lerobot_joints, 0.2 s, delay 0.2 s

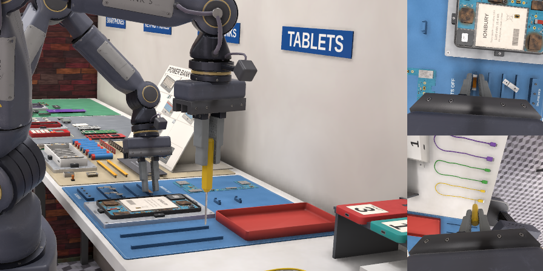R joints 41 -2 22 94 -18 82 -123, 348 -402 1075, 0 0 -100, -96 -27 0, 15. L joints -13 31 -17 105 10 45 81, 453 161 873, 0 -31 -95, -100 -1 0, 15. Torso joints 470. Base. Camera -86 -1355 1301, 40 90 -18, 92 -40 4
{"right_j1.pos": 40.6, "right_j2.pos": -2.2, "right_j3.pos": 21.8, "right_j4.pos": 93.7, "right_j5.pos": -18.4, "right_j6.pos": 81.9, "right_j7.pos": -122.8, "right_grip.pos": 14, "left_j1.pos": -12.7, "left_j2.pos": 31.4, "left_j3.pos": -17.4, "left_j4.pos": 104.8, "left_j5.pos": 9.6, "left_j6.pos": 45.0, "left_j7.pos": 81.4, "left_grip.pos": 14, "t1.pos": 470.2, "forward.pos": 0.0, "left.pos": 0.0, "turn_left.pos": 0.0}

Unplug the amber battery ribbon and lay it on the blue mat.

{"right_j1.pos": 40.6, "right_j2.pos": -2.2, "right_j3.pos": 21.8, "right_j4.pos": 93.6, "right_j5.pos": -18.4, "right_j6.pos": 81.9, "right_j7.pos": -122.9, "right_grip.pos": 0, "left_j1.pos": -12.7, "left_j2.pos": 31.5, "left_j3.pos": -17.4, "left_j4.pos": 104.9, "left_j5.pos": 9.7, "left_j6.pos": 44.8, "left_j7.pos": 81.4, "left_grip.pos": 20, "t1.pos": 470.2, "forward.pos": 0.0, "left.pos": 0.1, "turn_left.pos": 0.0}
